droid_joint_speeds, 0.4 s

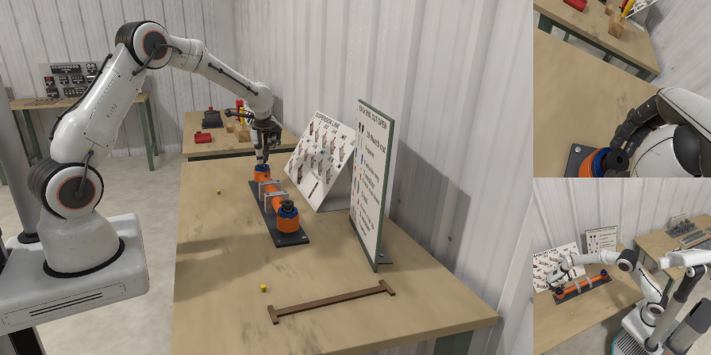R joints -24 34 86 27 40 -71, 664 376 123, 0 0 -100, 52 85 0, 26, tips 21 42 176, 34 89 178, 8 89 177, -14 60 80, -31 60 72. Torso joints 529. Base. Camera 201 -772 549, 36 85 -38, 92 -40 -3

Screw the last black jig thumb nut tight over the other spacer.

[-0.13, -0.14, 0.22, -0.51, -0.49, 1.33, 0.92, 0.000, 0.000, 0.000, 0.000, 0.000, 0.000, 0.000, 0.000, 0.000, 0.000, 0.000, 0.000, 0.000, 0.000, 0.000, 0.000, 0.000, 0.000, 0.000]
